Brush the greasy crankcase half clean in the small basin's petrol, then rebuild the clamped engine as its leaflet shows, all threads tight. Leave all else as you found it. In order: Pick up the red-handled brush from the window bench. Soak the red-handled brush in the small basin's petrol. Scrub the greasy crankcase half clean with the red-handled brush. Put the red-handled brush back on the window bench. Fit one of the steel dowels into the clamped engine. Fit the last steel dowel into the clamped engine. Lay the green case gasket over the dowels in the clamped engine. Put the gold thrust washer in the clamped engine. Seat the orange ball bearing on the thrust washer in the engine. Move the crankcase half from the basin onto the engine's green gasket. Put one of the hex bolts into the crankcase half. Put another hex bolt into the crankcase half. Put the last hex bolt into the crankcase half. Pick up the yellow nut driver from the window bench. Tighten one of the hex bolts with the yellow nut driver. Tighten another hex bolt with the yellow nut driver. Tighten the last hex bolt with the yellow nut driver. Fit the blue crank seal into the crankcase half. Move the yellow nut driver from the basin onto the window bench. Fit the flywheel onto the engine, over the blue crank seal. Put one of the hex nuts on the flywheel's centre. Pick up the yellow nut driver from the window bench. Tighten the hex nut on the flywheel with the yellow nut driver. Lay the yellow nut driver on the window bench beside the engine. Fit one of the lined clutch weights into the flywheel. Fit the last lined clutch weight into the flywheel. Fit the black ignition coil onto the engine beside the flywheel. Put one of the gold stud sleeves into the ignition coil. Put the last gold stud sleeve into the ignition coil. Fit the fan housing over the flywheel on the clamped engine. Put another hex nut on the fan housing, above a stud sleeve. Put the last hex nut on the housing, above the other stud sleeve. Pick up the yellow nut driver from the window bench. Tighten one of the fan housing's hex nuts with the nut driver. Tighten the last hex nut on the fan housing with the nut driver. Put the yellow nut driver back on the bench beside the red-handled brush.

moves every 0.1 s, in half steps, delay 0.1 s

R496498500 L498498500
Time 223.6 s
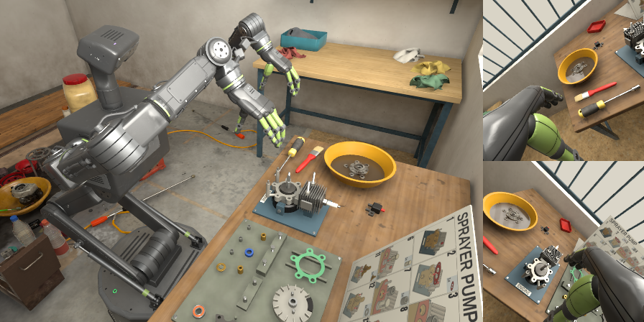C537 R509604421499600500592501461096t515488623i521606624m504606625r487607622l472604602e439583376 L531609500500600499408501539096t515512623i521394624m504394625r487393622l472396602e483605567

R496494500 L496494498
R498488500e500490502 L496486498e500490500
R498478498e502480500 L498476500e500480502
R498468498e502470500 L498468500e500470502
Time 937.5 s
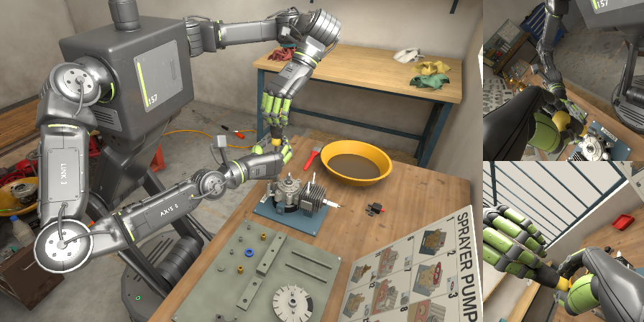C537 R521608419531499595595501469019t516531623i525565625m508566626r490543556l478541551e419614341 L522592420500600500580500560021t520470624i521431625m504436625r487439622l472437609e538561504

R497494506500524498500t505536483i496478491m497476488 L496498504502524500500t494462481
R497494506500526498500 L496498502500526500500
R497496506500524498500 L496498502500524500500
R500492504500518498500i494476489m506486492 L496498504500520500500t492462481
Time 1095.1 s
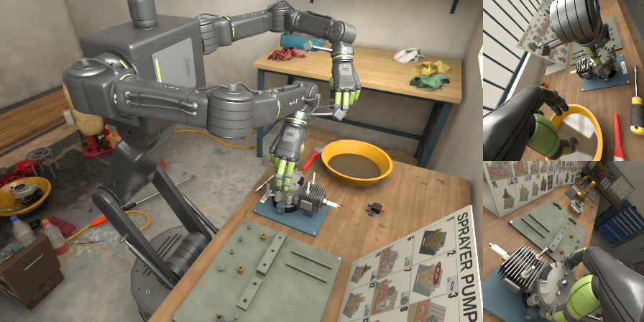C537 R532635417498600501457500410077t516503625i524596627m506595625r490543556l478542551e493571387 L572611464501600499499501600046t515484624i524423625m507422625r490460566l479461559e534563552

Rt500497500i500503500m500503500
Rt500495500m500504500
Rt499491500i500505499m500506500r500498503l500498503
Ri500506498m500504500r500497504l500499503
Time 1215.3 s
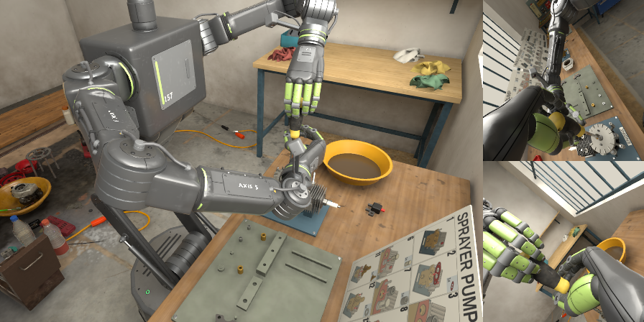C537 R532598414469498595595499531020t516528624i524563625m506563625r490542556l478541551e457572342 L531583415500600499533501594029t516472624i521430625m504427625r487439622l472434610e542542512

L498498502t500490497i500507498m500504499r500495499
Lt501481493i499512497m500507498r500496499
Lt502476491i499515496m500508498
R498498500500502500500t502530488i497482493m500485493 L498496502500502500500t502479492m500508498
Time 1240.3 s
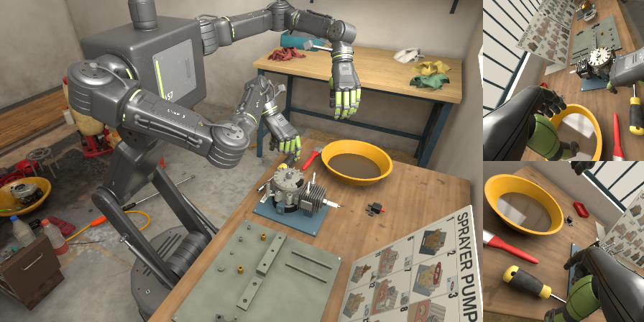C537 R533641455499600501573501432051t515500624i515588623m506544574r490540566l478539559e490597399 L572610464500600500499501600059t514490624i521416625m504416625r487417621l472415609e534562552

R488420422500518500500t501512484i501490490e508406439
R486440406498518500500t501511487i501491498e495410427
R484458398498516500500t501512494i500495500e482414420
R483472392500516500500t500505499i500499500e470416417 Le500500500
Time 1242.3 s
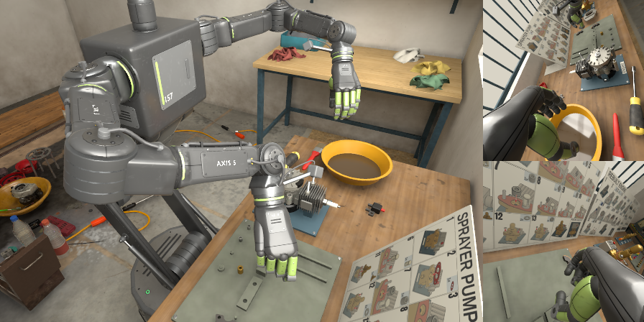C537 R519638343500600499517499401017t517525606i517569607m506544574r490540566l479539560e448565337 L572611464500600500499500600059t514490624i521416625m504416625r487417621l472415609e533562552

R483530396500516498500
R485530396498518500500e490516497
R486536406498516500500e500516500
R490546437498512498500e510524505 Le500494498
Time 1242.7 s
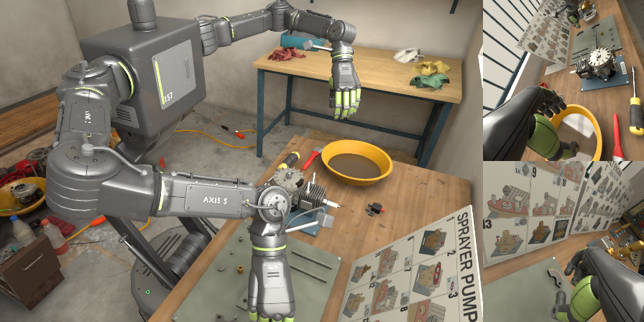C537 R516645320500600498504498400017t517525606i517569607m506544574r490540566l479539560e443569336 L572610464500600500499500600059t514490624i521416625m504416625r487417621l472415609e533562552

R493550469498508500500
R499528490
R498512500
hold
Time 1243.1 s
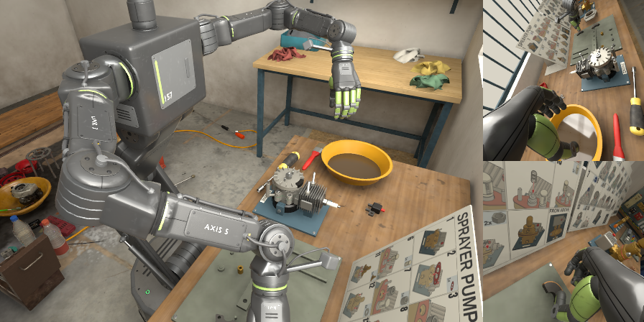C537 R515655310500600498497498400017t517525606i517569607m506544574r490540566l479539560e445574336 L572610464500600500499500600059t514490624i521416625m504416625r487417621l472415609e533561552

hold
hold
hold
R500498502
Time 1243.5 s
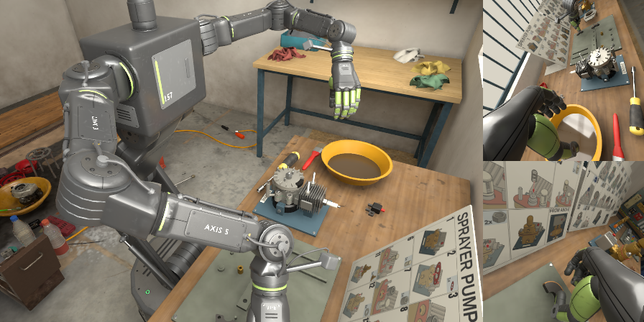C537 R515654310500600498497498400017t517525606i517569608m506544574r490540566l479539560e445574336 L572610464501600500499500600059t514490624i521416625m504416625r487417621l472415609e533561552

hold
hold
hold
R496512502498500500500
R496528504
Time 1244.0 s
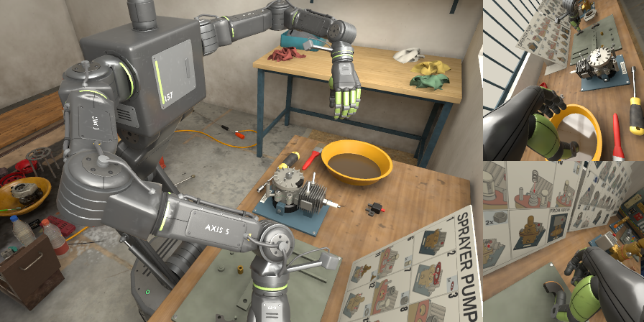C537 R516654310500600498497498400017t517525606i517569608m506544574r490540566l479539560e445574336 L572610464500600500499500600059t514490624i521416625m504416625r487417621l472415609e533561552

R496530504498500500500
R498522502
R498510500
R498502500
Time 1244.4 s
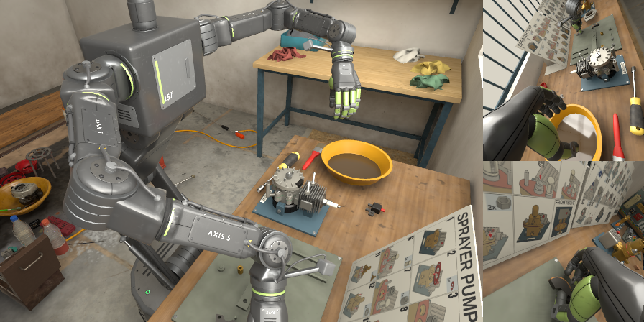C537 R515661311500600496497496400017t517525606i517569607m506544574r490540566l479539560e446577337 L572610464500600500499500600059t514490624i521416625m504416625r487417621l472415609e533561552

hold
hold
hold
R498496500
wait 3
Rt500504500i500495500
hold
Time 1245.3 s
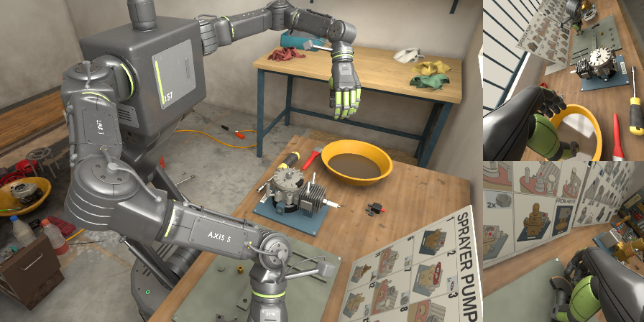C537 R515661310500600496497496400017t517525606i517569608m506544574r490540566l479539560e447578337 L572610464500600500499500600059t514490624i521416625m504416625r487417621l472415609e533561552

Rt501504500i501495500
Ri501495500
Rt500502500i500495500
Rt500502500i500495500
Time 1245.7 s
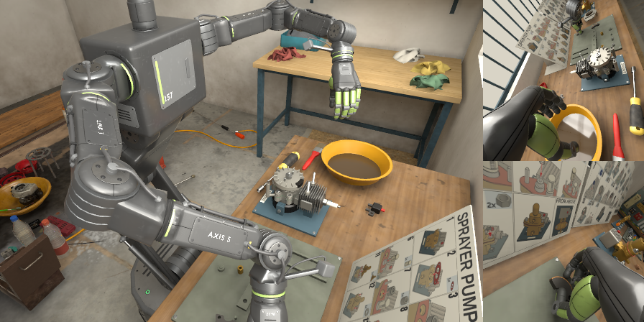C537 R515661310500600496497496400009t518529606i518562608m506544574r490540566l479539560e446578337 L572610464500600500499500600059t514490624i521416625m504416625r487417621l472415609e533561552

Rt500499500i500499500
Rt500501499i500498498m500500499r500501499l500500499
Rt500504498i501496497m500500497r500500497l500500497
Rt500506498i501495497l501500497
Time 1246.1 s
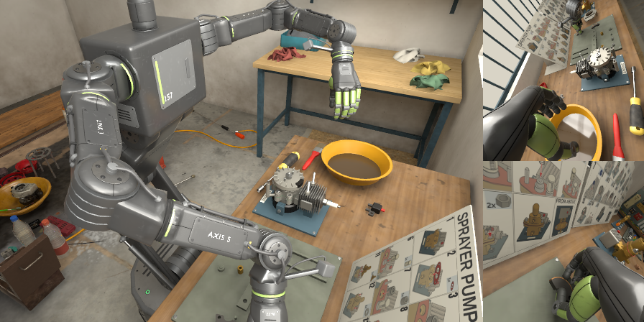C537 R515661310500600496497496400008t518529606i518560607m506544573r490540566l479539559e446578337 L572610464500600500499500600059t514490624i521416625m504416625r487417621l472415609e533561552

Rt500503499i501497499m500500497r500500497
Rt500501499m500500497r500500497l501500497
Rm500500497r500500497
Rt500500499i500497499m500500497r500500497
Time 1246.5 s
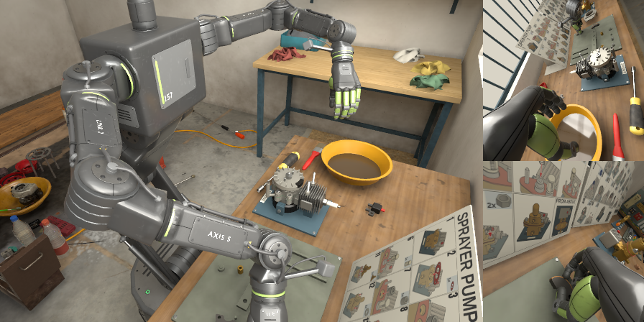C537 R515661310500600496497496400007t518531606i519561608m507544569r490540562l479539555e446578337 L572610464500600500499500600059t514490624i521416625m504416625r487417621l472415609e533561552

Rr500501498l500501499
R498494500i500498499
R498486500r499502499
R498478502
R498472502t500502499i501497499
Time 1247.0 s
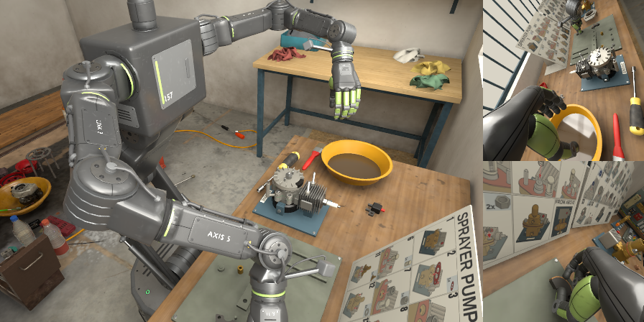C537 R515660310500600496497496400007t518530606i518560608m507544567r490541559l479540554e446577337 L572610464500600500499500600059t514490624i521416625m504416625r487417621l472415609e533561552

R498474500
hold
R498494502
Ri500496499
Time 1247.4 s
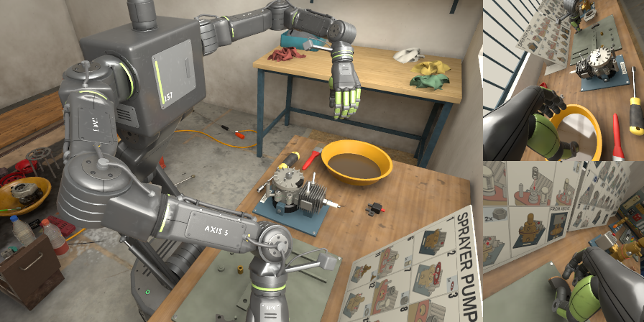C537 R515655310501600496497496400007t518531606i519561608m507544567r490542559l479540554e445575336 L572610464500600500499500600059t514490624i521416625m504416625r487417621l472415609e533561552

hold
R501494514500498498500e504492500
R506488543500492496500
R511480569501486494500
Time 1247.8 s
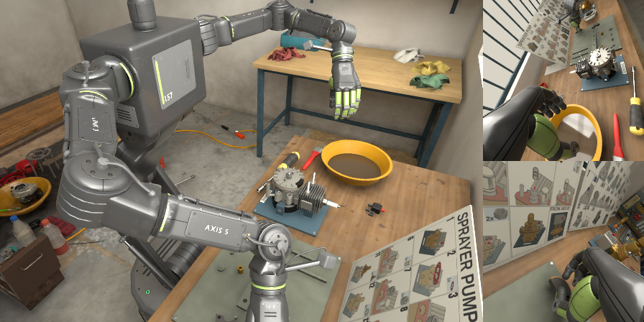C537 R515655312501600496498496400007t518531606i518560609m507544567r490542559l479540554e445574336 L572610464500600500499500600059t514490624i521416625m504416625r487417621l472415609e533561552

R515474586503484492500t499502499i501496498
R516474594505482492500e504486500
R518474596505480492500t499503498m500500499l500501499e510486503
R518474596503480492500i500495497r500501499e516492506
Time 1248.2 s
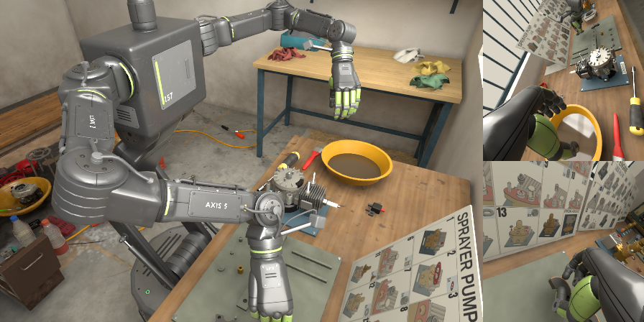C537 R519650330507600499510498400006t518531607i518560609m507544567r490542559l479540554e444572336 L572610464501600500499500600059t514490624i521416625m504416625r487417621l472415609e533562552

R518474596505482490500t499501499i500496498e521492508
R516476596505482492500
R518472596505480492500t499502498
R518472596507480493500
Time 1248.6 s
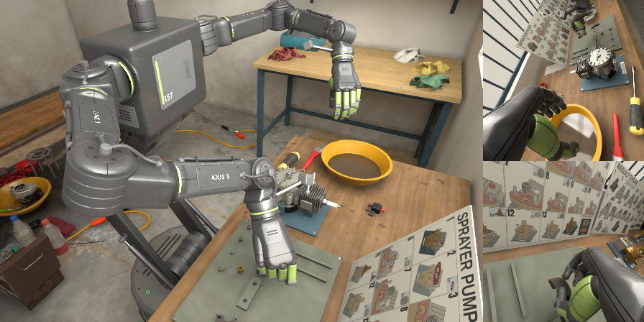C537 R523645351513599502524499403006t518531607i518560609m507544566r490542558l478541553e448570338 L572610464500600500499500600059t514490624i521416625m504416625r487417621l472415609e533561552

R516474596507482493500e536494518
R518474596507482493500i501495497e540490520
R518474594505480492500e540496522
R516474594505480492500m500500499e544494527
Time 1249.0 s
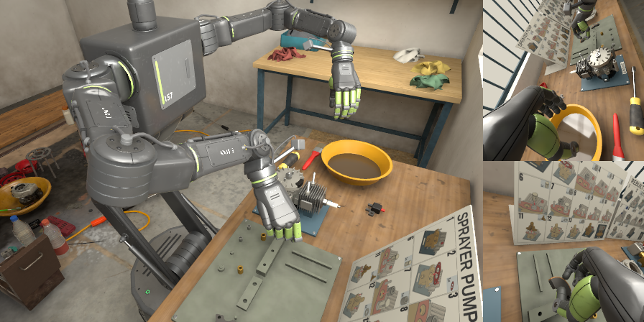C537 R527639373517598509538502407006t518531607i518561609m507544566r490542558l478541553e456569341 L572610464500600500499500600059t514490624i521416625m504416625r487417621l472415609e533561552

R516474594507480493500r500500499
R518474594509480495500l500500499
R518474594509482495500
R515476586507484495500e543494535
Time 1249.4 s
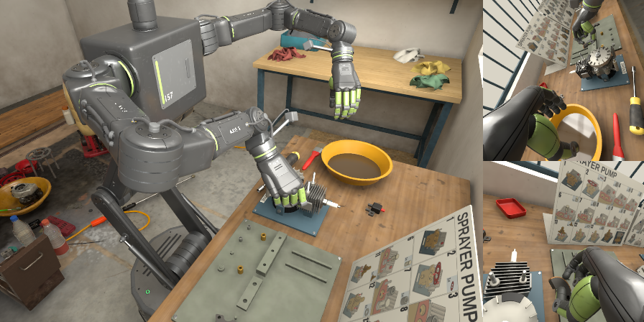C537 R532634395520597516552504414006t518531607i518561608m507544565r490542558l478541553e466568347 L572610464500600500499500600059t514490624i521416625m504416625r487417621l472415609e533561552

R511480569505486494500e533492530
R507486545504490496500e520498518
R502492518
hold
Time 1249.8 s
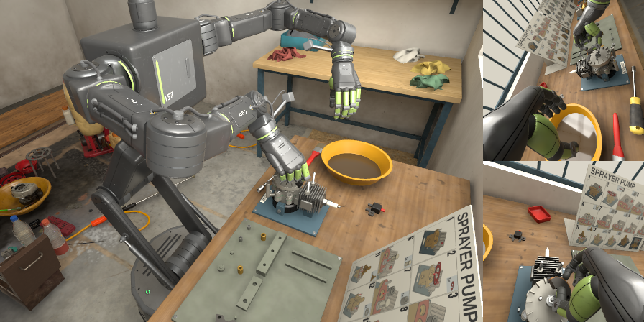C537 R535630411521595522560505420006t518531607i518561608m507544565r490542557l478541552e473568354 L572610464500600500499500600059t514490624i521416625m504416625r487417621l472415609e533561552

hold
hold
hold
hold
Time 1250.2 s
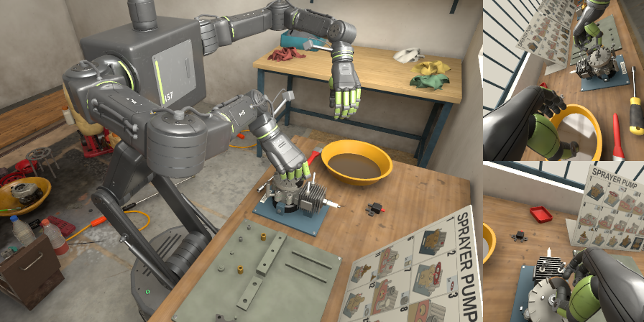C537 R535630411521595523561505421006t518531607i518561608m507544565r490542557l478541552e473568354 L572610464500600500499500600059t514490624i521416625m504416625r487417621l472415609e533561552

R496498498
hold
hold
hold
R494502501496500502500
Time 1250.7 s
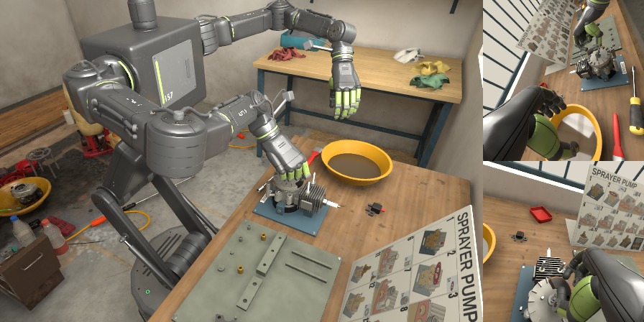C537 R535630411521595523561505421006t518531607i518561608m507544565r490542557l478541552e473568354 L572610464500600500499500600059t514490624i521416625m504416625r487417621l472415609e533561552

R491504505494500501500
R494502503496500502500
hold
hold
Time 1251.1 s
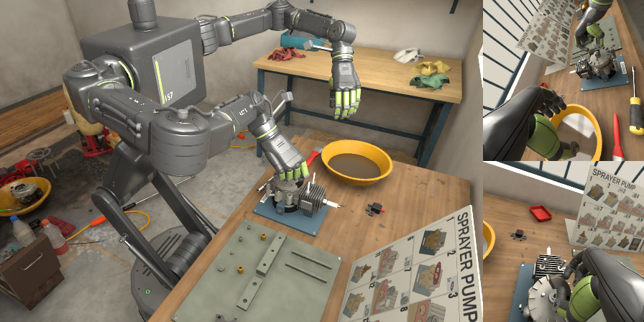C537 R534631412520596520561504421006t518531607i518561608m507544565r490542557l478541552e474568355 L572610464500600500499500600059t514490624i521416625m504416625r487417621l472415609e533561552

hold
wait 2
R498500500
hold
R498500500
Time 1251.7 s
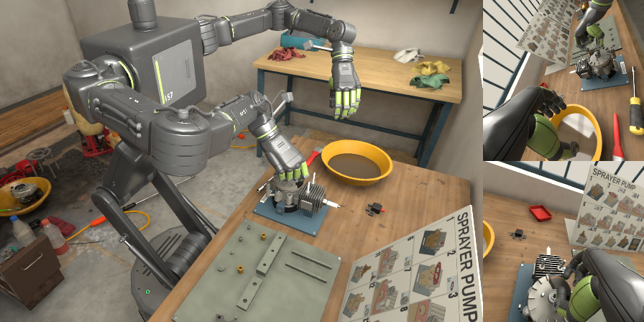C537 R534631411520596520561504421006t518531607i518561608m507544565r490542557l478541552e474568355 L572610464500600500499500600059t514490624i521416625m504416625r487417621l472415609e533561552

R496500500
R496500500
R496500500
hold
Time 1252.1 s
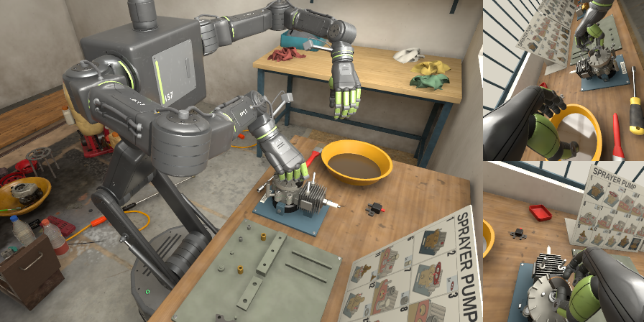C537 R534631412520596520561504421006t518531607i518561608m507544565r490542557l478541552e474568355 L572610464500600500499500600059t514490624i521416625m504416625r487417621l472415609e533561552

hold
hold
R498500500
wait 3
Rt499501499i500497499
Rt501500500i500499500
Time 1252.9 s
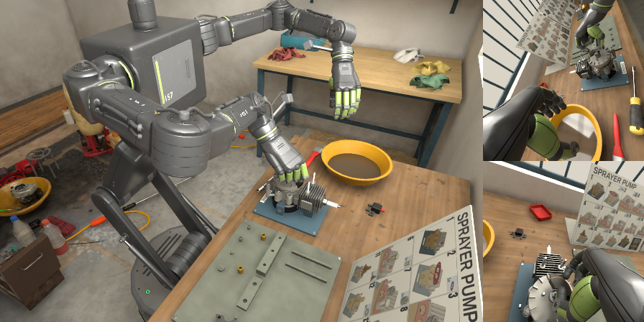C537 R534632412520596520561504421006t518531607i518561608m507544565r490542557l478541552e474568355 L572610464500600500499500600059t514490624i521416625m504416625r487417621l472415609e533561552

Rt500498500i500502500
Rt500495501i500505500
Rt499496500i499506500m500500503r500500502l500500502
Ri499504499m500500506r500498503l500500503
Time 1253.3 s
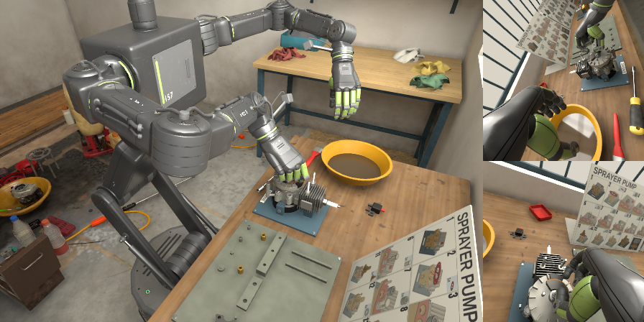C537 R534632412520596520561504421010t518529607i518563608m507544565r490542557l478541552e475568355 L572610464500600500499500600059t514490624i521416625m504416625r487417621l472415609e533561552

Rm500500506r500497504l500500503
Rt500501500m500500505r500497504l501498505
Rm500500503r500499503l501498503
Rm500500502r500500502l501499503
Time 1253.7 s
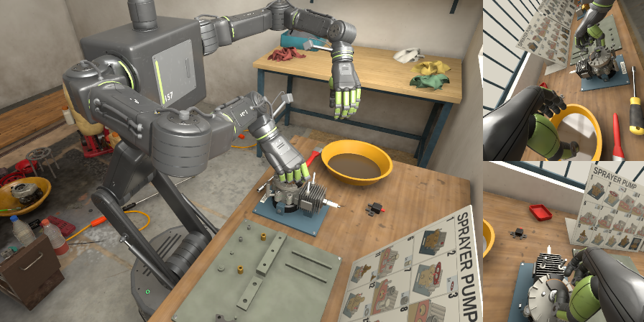C537 R534632412520596520561504421014t518527607i517567608m507544572r490539562l478540556e475568355 L572610464500600500499500600059t514490624i521416625m504416625r487417621l472415609e533561552

hold
Rr500501501
Rr500501501
R496488498r500501501
R496470498r500501501
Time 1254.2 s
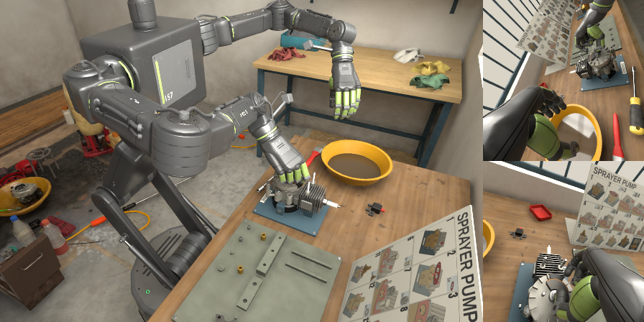C537 R534632412520596520561504421013t518528607i517567608m507544574r490540565l479539559e474568355 L572610464500600500499500600059t514490624i521416625m504416625r487417621l472415609e533561552

R496468498
R498482500r500500501
Rm500500501
R498498500
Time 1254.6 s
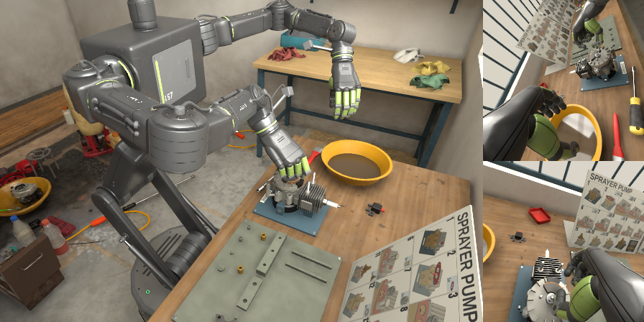C537 R534627411520596520561503421013t518528607i517567608m507544574r490540566l479539559e474566355 L572610464500600500499500600059t514490624i521416625m504416625r487417621l472415609e533561552

hold
R490502483500490500500t500497499i500502500
R476508455498472504500e450490457
R463516430493456505500t499498500e416486433
R453518413494444503500e385492424
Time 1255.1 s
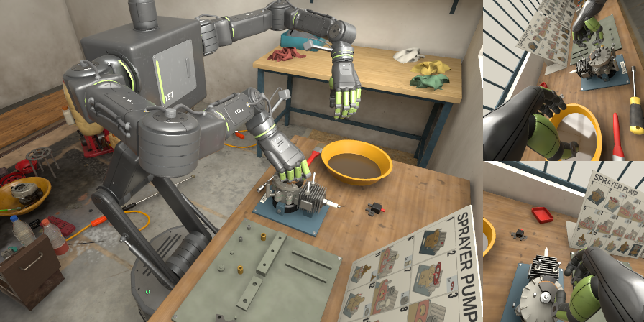C537 R532628407517596520568503427015t518526606i517568608m507544574r490540566l479539559e469565350 L572611464500600499499501600059t514490624i521416625m504416625r487417621l472415609e533561552

R447522406494440503500e369496428
R450522404492438503500e373490447
R449524406492436503500
R451522411492438503500
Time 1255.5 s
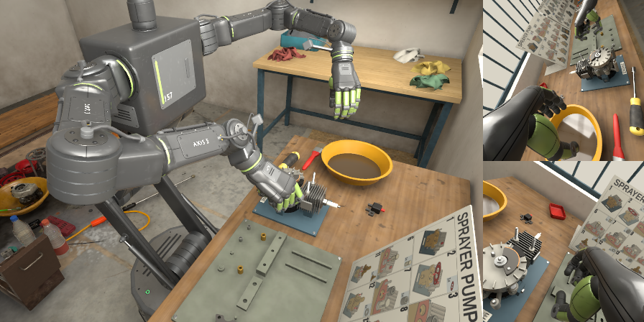C537 R521633387506598519593501463016t517525607i517569608m507544574r490540566l479539559e442563335 L571610464501600500499500600059t514490624i521416625m504416625r487417621l472415609e533561552

R454520421494442501500e427472490
R463514434494452499500
R470510443494460497500
R471512449496462500500e464516496
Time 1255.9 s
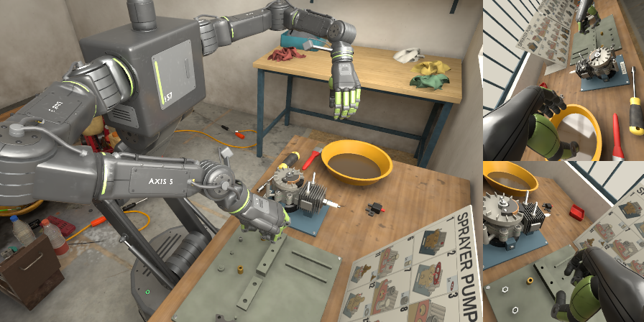C537 R512638368499599514600500504016t517525607i517569608m507544575r490540566l479539559e424559332 L572610464500600500499500600059t514490624i521416625m504416625r487417621l472415609e533561552

R469512449496462500500e462536496
R467512446496460498500e462544496
R467510446496460496500e470538499
R464514438496454496500e478538502 Le502500496
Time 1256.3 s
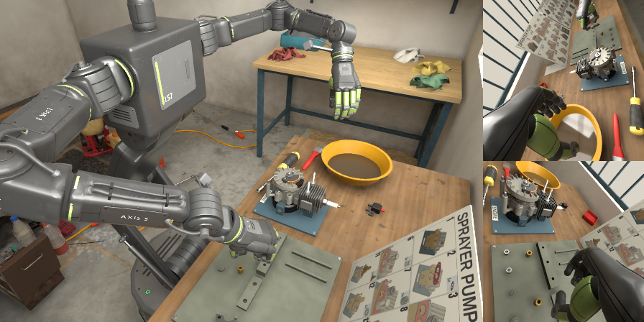C537 R506640355498600509595499532016t517525607i517569608m507544575r490540566l479539559e415565331 L572610464500600500499500600059t514490624i521416625m504416625r487417621l472415609e534561552

R457518425496446496500e488544503
R452520417497442494500
R451526413497438492500
R459534425497442492500
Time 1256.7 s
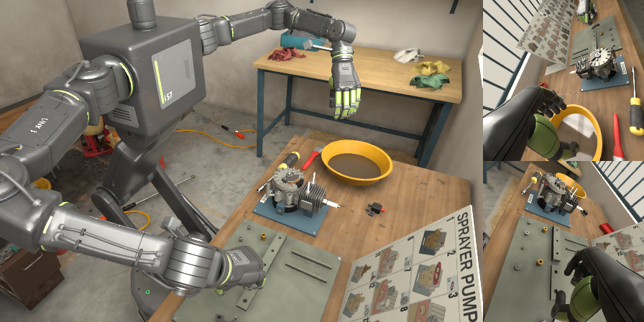C537 R497645339499600505577498564016t517525607i517569608m507544575r490540566l479539559e411573332 L572610464501600500499500600059t514490624i521416625m504416625r487417621l472415609e534561552

R476546455497458494500
R488544481498476496500
R494520495
R498502500498498500500
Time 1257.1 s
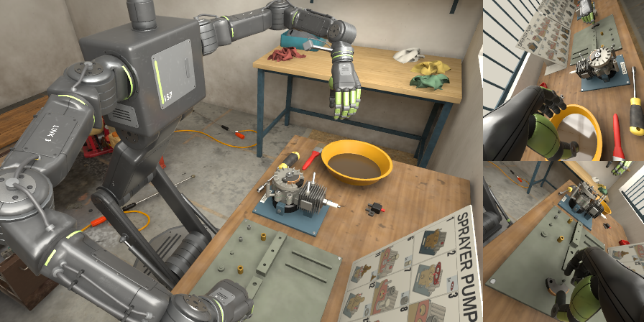C537 R491654327503600504552496585016t517525607i517569608m507544575r490540566l479539559e418578332 L572610463500600500499500600059t514490624i521416625m504416625r487417621l472415609e534561552

hold
hold
hold
hold
R500498502
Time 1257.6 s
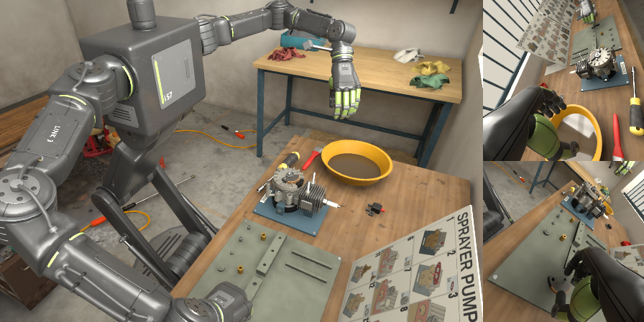C537 R491655327503600503551496586016t517525607i517569608m507544575r490540566l479539559e418579332 L572610464501600500499500600059t514490624i521416625m504416625r487417621l472415609e533561552

hold
hold
R502510500
R502522498500502498500
R502522498
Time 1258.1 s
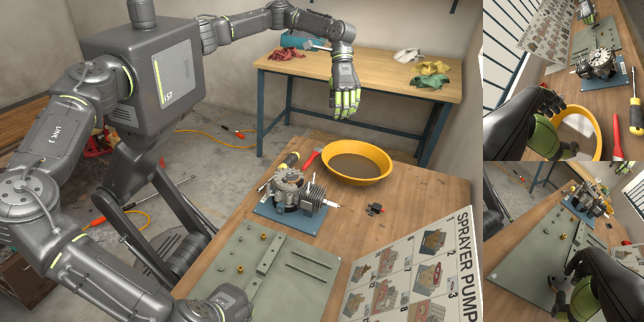C537 R492657327503600503551496586016t517525607i517569608m507544575r490540566l479539559e419579332 L572610464501600500499500600059t514490624i521416625m504416625r487417621l472415609e533561552

R500516500
hold
R498500502
hold
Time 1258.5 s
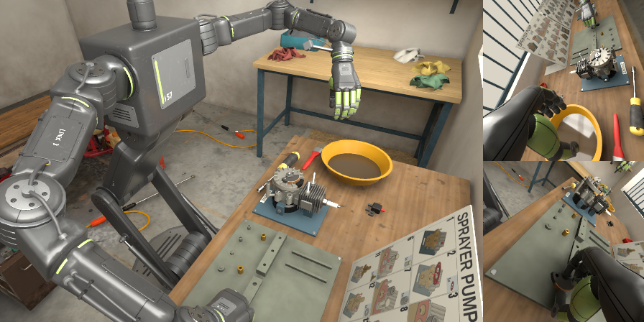C537 R492660326504600503552496585016t517525607i517569608m507544575r490540566l479539559e420581332 L572610464500600500499500600059t514490624i521416625m504416625r487417621l472415609e533561552

hold
Rt501505500i501495500
hold
Ri500495500
Rt500502500i500495500
Ri500495500
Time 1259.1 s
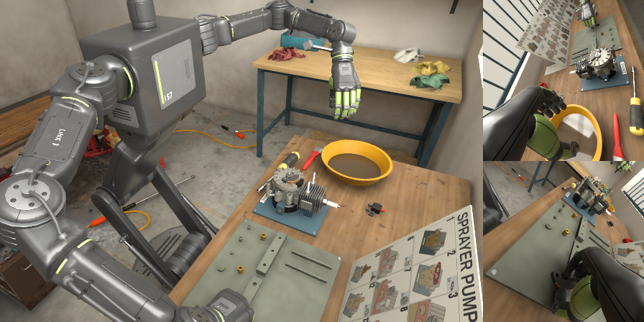C537 R492660326504600503552496585009t518529607i518564608m507544574r490540566l479539559e420581332 L572610464500600500499500600059t514490624i521416625m504416625r487417621l472415609e533561552

Rt500502500i501495500
Rt500500499i500499499
Rt500502498i500497498m500500498r500500498l500500499
Rt501505497i501495497m500500497r500500497l500500497
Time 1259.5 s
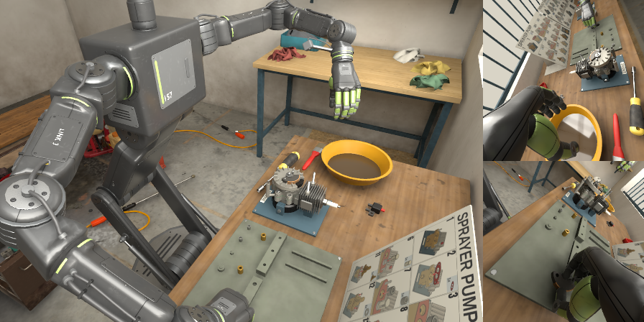C537 R492660326504600503552496585007t518530607i518560608m507544574r490540566l479539559e420581332 L572610464500600500499500600059t514490624i521416625m504416625r487417621l472415609e533561552

Rm500500497r500500497
Rt500506498i501493497m500500497r500500497l501500497
Rm500500497r500500497
Rm500500497r500500497l501501498
